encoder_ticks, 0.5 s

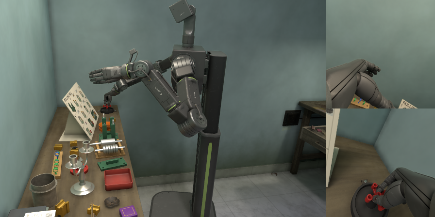R joints 48 54 -72 81 29 -44 83, 596 -357 53, 14 15 -98, 87 -49 5, 1, tips 13 29 105, 13 48 106, 5 37 55, -8 35 49, -18 35 44. L joints -19 50 54 138 71 -61 86, 421 360 443, 63 -71 -31, -75 -67 1, 81, tips 13 10 103, 18 -89 104, 3 -89 105, -11 -90 102, -24 -88 86. Torso joints 800. Base. Camera 106 1462 689, 4 -94 -33, -100 -6 5
2591,2663,1231,2966,2375,1548,2989,1,13,29,105,13,48,106,5,37,55,-8,35,49,-18,35,44,1828,2613,2664,3618,2860,1359,3021,81,13,10,103,18,-89,104,3,-89,105,-11,-90,102,-24,-88,86,800,0,0,2048

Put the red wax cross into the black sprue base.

2593,2672,1233,2979,2379,1541,2987,5,13,26,105,13,51,106,5,37,54,-8,35,49,-18,35,45,1828,2612,2665,3618,2860,1359,3021,81,13,10,103,18,-89,104,3,-89,105,-11,-90,102,-24,-88,86,800,0,0,2048
